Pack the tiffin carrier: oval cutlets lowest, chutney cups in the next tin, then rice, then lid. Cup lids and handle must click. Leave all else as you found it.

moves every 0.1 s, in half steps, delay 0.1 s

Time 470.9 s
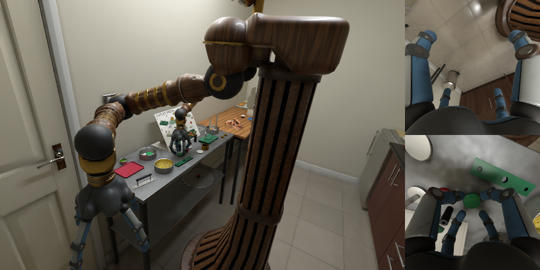C523 R473672571501600500413501450056t500462679i538500679m500538679r462500679e533546635 L446619351500600500532500595196t500610679i610500679m500390679r390500679e424557452

R502510498
hold
hold
hold
Rt500506500i495500500m500495500r505500500
hold
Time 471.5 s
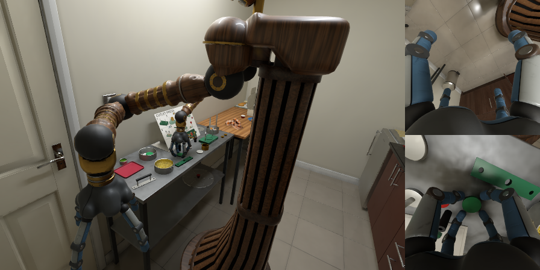C523 R473674571500600500413500450056t500462679i538500679m500538679r462500679e533547635 L446619351500600500532500595196t500610679i610500679m500390679r390500679e424557452

Rt500506500i495500500m500495500r505500500
Rt500506500i495500500m500495500r505500500
Rt500506500i495500500m500495500r505500500
Rt500500499i495500500m500500499r501500500
Rt500504498i496500498m500495498r505500498
Rt500508496i491500495m500489495r511500495
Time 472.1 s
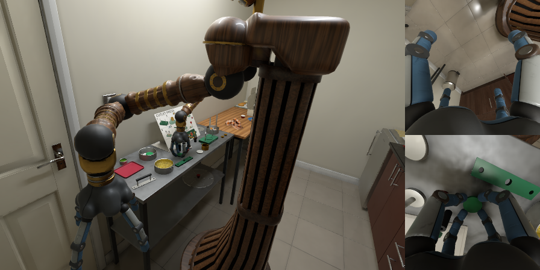C523 R473674571500600500413501450044t500469680i531500680m500533679r467500680e533547635 L446619351500600500532500595196t500610679i610500679m500390679r390500679e424557452

Rt500512494i486500492m500484493r516500492
Ri485500493m500484493r516500493
Rt500511495i486500494
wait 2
R500492498
R500482498
R502470498e493474505
